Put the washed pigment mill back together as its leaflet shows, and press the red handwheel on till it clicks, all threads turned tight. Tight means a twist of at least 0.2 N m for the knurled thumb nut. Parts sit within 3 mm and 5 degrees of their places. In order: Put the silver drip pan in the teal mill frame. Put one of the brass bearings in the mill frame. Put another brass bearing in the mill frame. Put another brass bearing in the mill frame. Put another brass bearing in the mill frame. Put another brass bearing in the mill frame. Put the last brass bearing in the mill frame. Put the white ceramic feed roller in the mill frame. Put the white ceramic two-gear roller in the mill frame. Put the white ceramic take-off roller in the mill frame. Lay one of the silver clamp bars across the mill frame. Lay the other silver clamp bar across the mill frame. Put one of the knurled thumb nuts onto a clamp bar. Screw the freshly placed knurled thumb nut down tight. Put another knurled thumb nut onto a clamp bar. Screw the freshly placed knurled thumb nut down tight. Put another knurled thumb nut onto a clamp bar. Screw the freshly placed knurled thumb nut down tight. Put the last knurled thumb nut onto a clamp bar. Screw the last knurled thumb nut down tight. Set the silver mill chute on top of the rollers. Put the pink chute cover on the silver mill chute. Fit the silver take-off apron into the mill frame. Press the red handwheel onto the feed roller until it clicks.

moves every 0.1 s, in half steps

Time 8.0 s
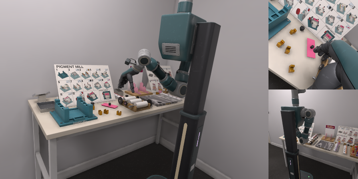C513 R494556488499600500429500570096t515488623i521606624m504606625r487607622l472604602e576552499

hold
R500506500
R500518500e500518500
R502536498e500536500
R502548498e502546500
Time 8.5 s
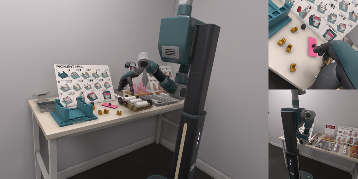C513 R494561487500600500429500570096t515488623i521606624m504606625r487607622l472604602e576556499

R500552498e504544501
R500548500e504544501
R500544500e500544500
R500536500e496544499
R500524500e492536497
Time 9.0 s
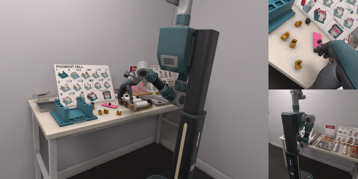C513 R494573488500600500429500570096t515488623i521606624m504606625r487607622l472604602e577567499

hold
hold
hold
hold
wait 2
Ri501500500r500494501l500499500
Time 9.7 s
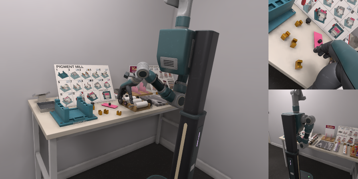C513 R494573488500600500429500570096t515488623i521606624m504606625r487607622l472604602e576569499

Ri502500500m501500500r500467498l502482507
Rm502500500r502438474l505451500
Rm502500500r502444453l507437475
Ri501500500r503469452l505456455
Rl503483458
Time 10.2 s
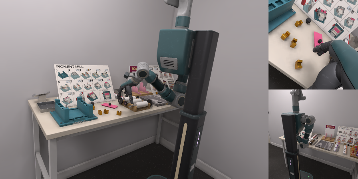C513 R494573488500600500429500570096t515488623i523605624m506606625r490540575l478538573e576569499

Rl500499479
Rl501500496
Rr500500498l501500498 B500501501
B501506503
Rr500500498 B502514507
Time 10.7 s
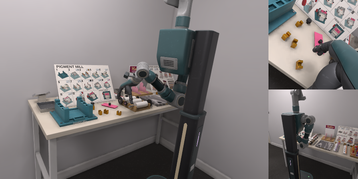C513 R494573487499600500429500570096t515488623i524605624m506606625r490540569l479538561e575569499

Rr500500498l500501499 B504523512
R495502495 B505532517
Rr500500498 B505539520
B506545523
Rr500501499 B507550526
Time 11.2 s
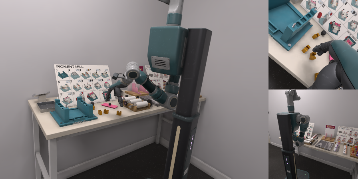C513 R478573469499600500424500565096t515488623i524605624m506606625r490540567l479539560e560569488

B507555530
B507560532
B508563533
B508565534
B508566535
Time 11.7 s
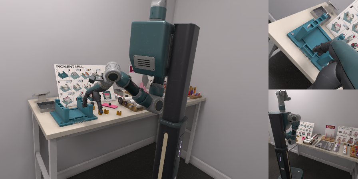C513 R454573437500600500417500556096t515488623i524605624m506606625r490540566l479539560e535569467

B508566535
B508566535
B508564534
B508561532
B508557530
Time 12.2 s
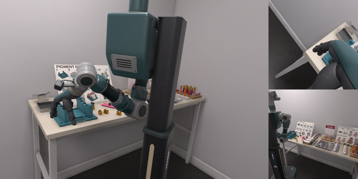C513 R434573401500600500411500545096t515488623i524605624m506606625r490540566l479539560e511569440

B507552527
B506546525
B505540521
B504533518
B504525513
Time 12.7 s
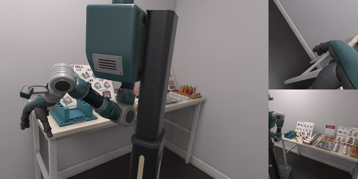C513 R424573378500600500408500538096t515488623i524605624m506606625r490540566l479539560e496569420

B503517509
B502509505
hold
hold
hold
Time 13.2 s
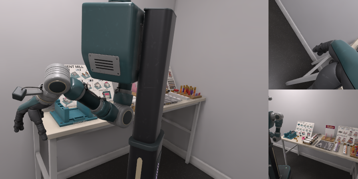C513 R422573374500600500407500537096t515488623i524605624m506606625r490540566l479539560e493569416

hold
hold
hold
Re485502512
Re469502524
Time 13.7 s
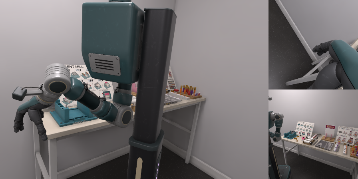C513 R422573373500600500407500537096t515488623i524605624m506606625r490540566l479539560e492569417

Re461502529
R500492502e464498521
R500482504t500501500i500497501m500499500e469496510
R492472513t500506501i500490501m500493500e480496499
R481470527500502498500t500512501i500485501m500488500e493498489
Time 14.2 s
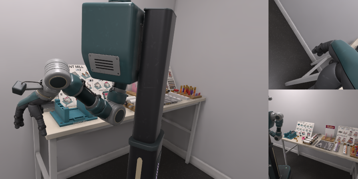C513 R421570375500600500407500536096t515489623i524601625m506604625r490540566l479539560e484569421

R468476550500506498500t500514501i500488500m500488500e492498499
R456484570500508498500t500512500i500490500m500488500
R444492588500508496500t500512500i500489500m500488500e469500540
R439498596500510496500t500513500i500489500m500488500e459498560
R436500601500510496500t500513500i500489500m500488500e451494577
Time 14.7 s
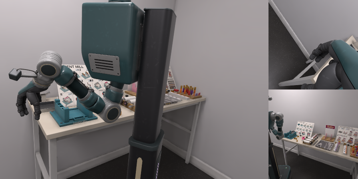C513 R408566396503600499410503543054t515512624i524580626m506583625r490540566l479539560e478569428

R436500599498510498500t500511500i500488500m500488500e447488589
R436500599498510498500t500510500i500488500m500488500e454484584
R438500598500510498500t500509500m500488500e468484564
R439500596500510496500t500510500i500494500m500495500e476486547
R439502596500510496500t500503500i500496500m500495500e477486543
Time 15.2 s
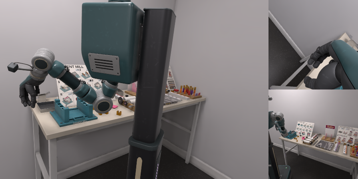C513 R393566419505600497414506550026t515526625i524566626m506567625r490540566l479539560e467565446

R438502598500510498500t500504500m500497500
R438502598500508498500t500505499i500496499m500496499r500500499e472478550
R440500598498510498500t500501500i500500499m500499500e467466575
R444500600498510498500t500501500i500501500e468452597
R453500605498512498500e476448598
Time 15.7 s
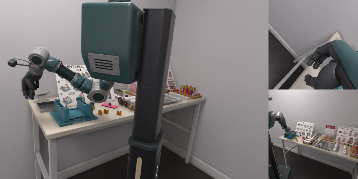C513 R376566448508600494419510558019t515530624i524564625m506564625r490540566l479539560e460558463

R461500606498512496500e485458574
R467500609498514496500e490468550
R473500610498514496500
R476500612498514496500
R478500614498514496500
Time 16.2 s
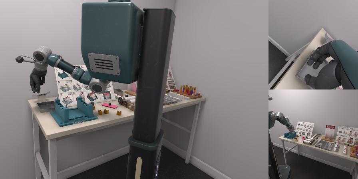C513 R368566478511599489427515567019t515530624i524564626m506564625r490540566l479539560e457549477

R478500614500514496500
R478500614500514498500
R479506603498514498500
R483518593498512498500
R487538570498508498500
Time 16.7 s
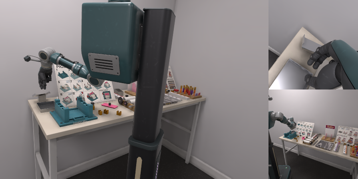C513 R363567503512598486436519574019t515530624i524564626m506564625r490540566l479539560e453540483

R492558547500506500500
R497574523
R501580506
R502572498
R503556496
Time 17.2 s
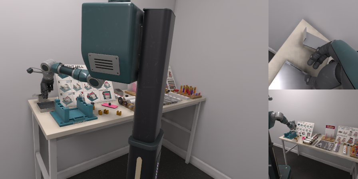C513 R361585510512598485438520576019t515530624i524564626m506564625r490540566l479539560e453542482

R503532496
R503514496
R500500498500500500500
hold
hold
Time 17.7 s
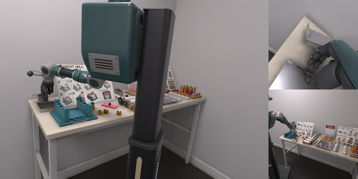C513 R361590510512598485438519576019t515530624i524564626m506564625r490540566l479539560e453543481

hold
hold
R503498496
R503496496
hold
hold
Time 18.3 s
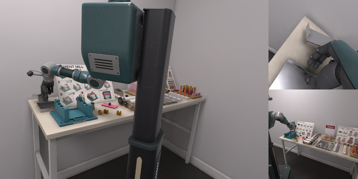C513 R361589510512598485438519576019t515530624i524564626m506564625r490540566l479539560e453543481

R502498498
hold
R501500496
R501504492500502500500
R501510488
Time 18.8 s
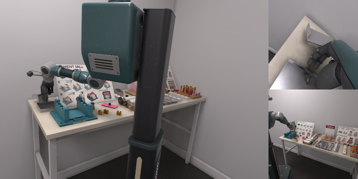C513 R361590509512598485438519576019t515530624i524564626m506564625r490540566l479539560e453543480

R501514490
R501514496
R502514498
R502514498
R502510498
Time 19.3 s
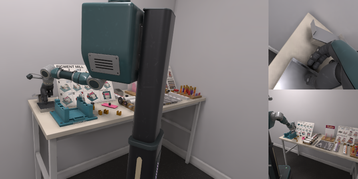C513 R361594509512598485438520576019t515530624i524564626m506564625r490540566l479539560e453544479

R502504498
R502500498
Rt500501500i500498500m500499500
Rt500505500i500495500m500495500
Ri500495500
Rt500505500i500494500m500495500
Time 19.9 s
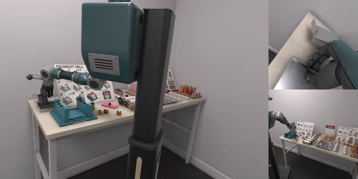C513 R361595509512598485438520576012t515533624i524560626m506561626r490540566l479539560e453544479

Rt500504500i500494500m500495500
Rt500504500i500494500m500495500
Rt500504500i500499500m500494500
Rt500504500m500494499
Ri500498499m500498499
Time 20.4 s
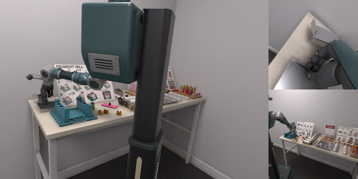C513 R361595509512598485438520576002t515538625i524556626m506554626r490540566l479539560e453544479

Rt502520491i498488495m499491494r500500499l500500499
Rt505536480i495480491m499483489r500500497l500500497
Rt507543471i494477488m498478486l501500497
Ri493478489m499479487r500500497
Rr500500497l501501498
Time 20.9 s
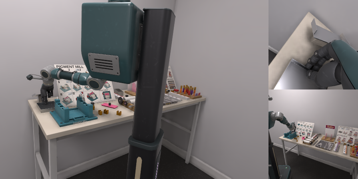C513 R361595509512598485438519576000t516541624i524552625m506553624r490540563l479539557e453544479

Rl501500498
Rr500500497l500500498
Rt506542473i495477488r500501497l500500498
hold
R500486498r500501497l500501498
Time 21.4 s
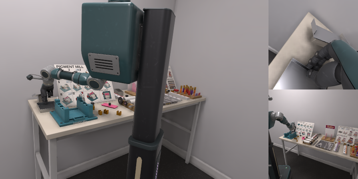C513 R361595509512598485438519576000t516541624i523552625m506553625r490541559l479540554e454545479

R500470498
R500446498e496486517
R502426498i495477488r500501499l500501499e495480521
R500414498
R500414498
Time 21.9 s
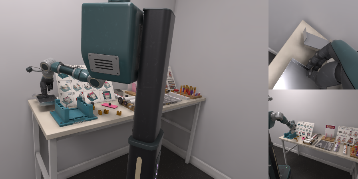C513 R361581509511598485438519576000t515540624i523552625m506553625r490542557l478541552e453542483

R500428498r499501499
R500444498
R502468498
R502484498
hold
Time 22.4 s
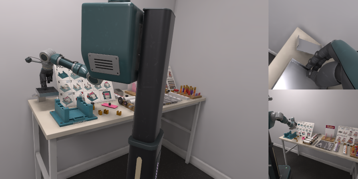C513 R361570509512598485438519576000t516540624i523552625m506553625r489543556l478542551e452539484

hold
hold
hold
R501480496
R501460496
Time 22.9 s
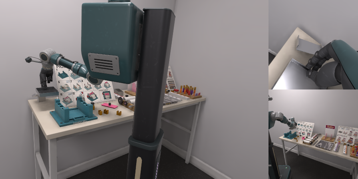C513 R361569509512598485438519576000t515540624i523552625m506553625r489543556l478542551e451538484

R504436498t506542472m498480488r500501500
R507424495
R523424489
R544436478
R570458467
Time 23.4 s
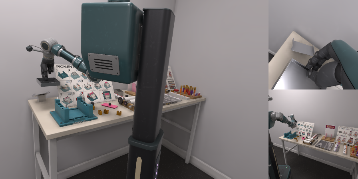C513 R366552507511598485438519576000t515540624i523552625m506553625r490543556l478542551e452536487

R587476457
R601490453e568540514
R607494450e572538513
R608498448e576534511
R607502450e582516528
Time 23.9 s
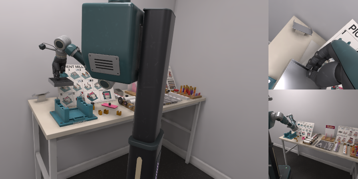C513 R391549495511598486438518576000t515540624i523552625m506552625r490543556l478542551e469545490

R595514456e585506532
R580528464e580500530
R555546473e574494527
R534556482e564486528
R517556490e547490518
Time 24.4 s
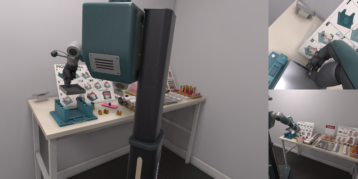C513 R408557487512598486438518576000t515540624i523552625m506552625r490543556l478542551e489545498

R507544495
R501526496
hold
hold
R502496498
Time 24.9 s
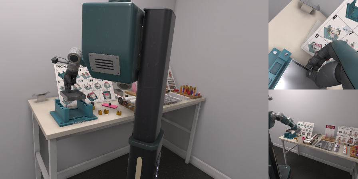C513 R409565487512598486438519576000t515540624i523552625m506552625r490543556l478542551e492545498

R502498498498500498500
R504504500492500497500
R504512500487500496500i494478488m498481489
R504522501489500493500
R502532500491500493500
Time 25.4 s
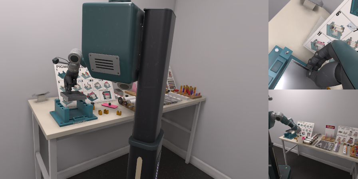C513 R410568487515597479439525575000t515540624i524552625m506552625r490543556l478542551e493546498

R502540498
R502548498498500498500
R504554498
R504554498
R504552498
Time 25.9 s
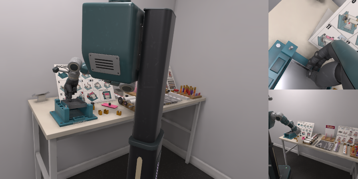C513 R410581487517596477439528574000t515540624i524552625m506552625r490543556l478542551e497549495

R504544498502500502500
R504534498504500503500
R502522498504500503500
R502510498
hold
